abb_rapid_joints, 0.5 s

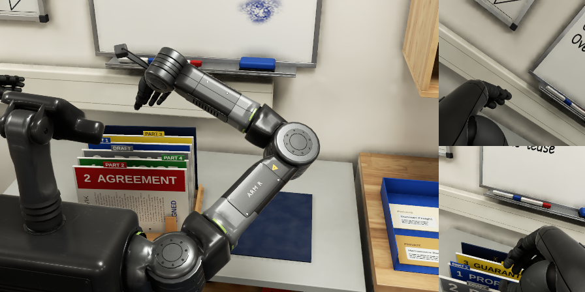R joints 111 35 -68 107 77 -77 83, 466 -13 1275, 13 50 -86, 98 3 17, 15, tips 15 32 124, 21 62 125, 4 62 125, -12 63 122, -28 64 109. L joints 46 46 11 107 65 -77 74, 527 343 1251, 50 -81 -30, -85 -52 -1, 96, tips 15 12 123, 21 -106 124, 4 -106 125, -13 -107 122, -28 -104 102. Torso joints 302. Base. Camera -633 -428 1823, 85 17 -50, 19 -98 -1
T_ROB_R: MoveAbsJ [111.5,34.8,-68.4,107.3,76.9,-77.0,83.2], vmax, fine, tool0;
T_ROB_R: g_MoveTo 14.6;
T_ROB_R: Set_thumb [15.2,32.1,124.4];
T_ROB_R: Set_index [21.0,61.7,125.1];
T_ROB_R: Set_middle [4.0,61.5,125.2];
T_ROB_R: Set_ring [-12.4,62.6,121.8];
T_ROB_R: Set_little [-27.8,64.2,109.2];
T_ROB_L: MoveAbsJ [45.6,45.6,10.9,107.4,65.4,-76.8,74.5], vmax, fine, tool0;
T_ROB_L: g_MoveTo 96.0;
T_ROB_L: Set_thumb [15.0,12.0,123.1];
T_ROB_L: Set_index [21.1,-105.7,124.2];
T_ROB_L: Set_middle [4.0,-106.2,125.3];
T_ROB_L: Set_ring [-12.6,-106.9,121.5];
T_ROB_L: Set_little [-28.2,-104.4,102.2];
Set_torso [301.7];
Set_base [0.0,0.0,0.0];

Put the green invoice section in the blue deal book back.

T_ROB_R: MoveAbsJ [111.5,34.6,-68.5,107.4,76.7,-76.9,83.6], vmax, fine, tool0;
T_ROB_R: g_MoveTo 15.2;
T_ROB_R: Set_thumb [15.1,31.2,124.2];
T_ROB_R: Set_index [21.0,61.9,125.1];
T_ROB_R: Set_middle [4.0,61.7,125.3];
T_ROB_R: Set_ring [-12.5,62.8,121.8];
T_ROB_R: Set_little [-27.8,64.8,109.2];
T_ROB_L: MoveAbsJ [45.3,45.7,11.3,107.2,65.7,-76.8,74.2], vmax, fine, tool0;
Set_base [18.7,-73.2,5.5];
